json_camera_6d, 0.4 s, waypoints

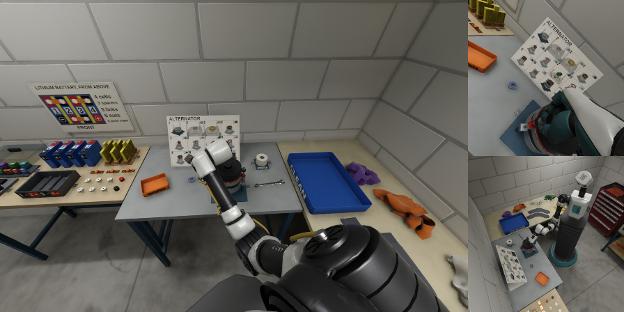R -87 67 753, 0 75 66, -25 -64 73, 1, tips 15 35 124, 16 58 125, 6 44 70, -9 40 62, -21 39 57. Base. Head -37 41. Camera 733, 0 -75 -66
{"arm": {"position": [-0.087, 0.067, 0.753], "rotation": [-0.969, 0.166, -0.181, -0.246, -0.641, 0.727], "gripper": 0.001, "thumb": [0.015, 0.035, 0.124], "index": [0.016, 0.058, 0.125], "middle": [0.006, 0.044, 0.070], "ring": [-0.009, 0.040, 0.062], "little": [-0.021, 0.039, 0.057]}, "base": [0.000, 0.000, 0.000], "head": [-0.647, 0.722]}

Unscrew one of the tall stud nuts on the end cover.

{"arm": {"position": [-0.089, 0.067, 0.753], "rotation": [-0.411, 0.606, -0.681, -0.912, -0.274, 0.306], "gripper": 0.000, "thumb": [0.016, 0.048, 0.120], "index": [0.018, 0.045, 0.121], "middle": [0.006, 0.044, 0.066], "ring": [-0.010, 0.040, 0.058], "little": [-0.021, 0.040, 0.054]}, "base": [0.000, 0.000, 0.000], "head": [-0.647, 0.721]}
